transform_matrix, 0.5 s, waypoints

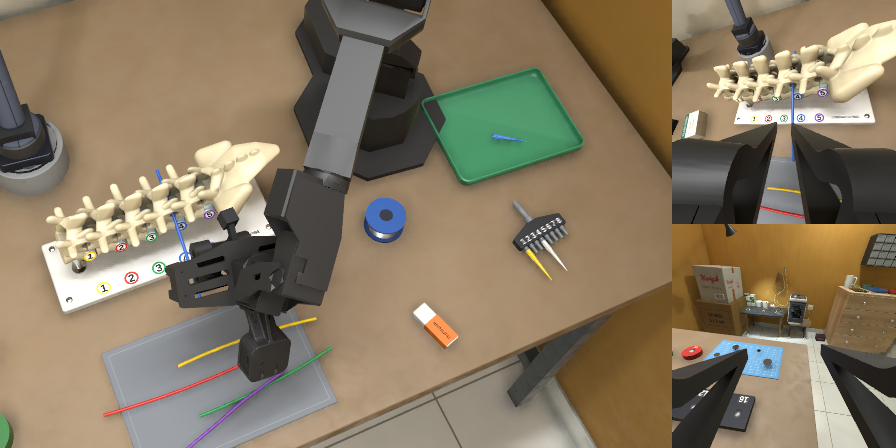R 254 -486 182, 95 17 -26, 21 -97 13, 66. L 271 170 140, -62 -31 -72, -12 94 -31, 13. Camera 694 110 999, -42 22 -88, 34 94 7
right matrix: 0.234 0.207 0.950 0.254 0.180 -0.969 0.167 -0.486 0.955 0.132 -0.264 0.182; gripper: 0.066
left matrix: -0.773 -0.118 -0.624 0.271 0.110 0.943 -0.314 0.170 0.625 -0.312 -0.716 0.140; gripper: 0.013

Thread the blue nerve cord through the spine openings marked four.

right matrix: 0.235 0.207 0.950 0.254 0.180 -0.969 0.167 -0.486 0.955 0.131 -0.265 0.182
left matrix: -0.762 -0.122 -0.636 0.281 0.105 0.946 -0.308 0.178 0.639 -0.302 -0.708 0.162
